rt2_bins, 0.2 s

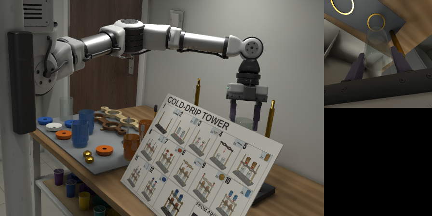R 734 -324 200, -21 -15 -96, 57 -82 0, 55. Base. Camera -218 -710 548, 77 56 -30, 60 -79 8

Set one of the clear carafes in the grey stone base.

0 129 124 95 128 128 128 146 128 128 128
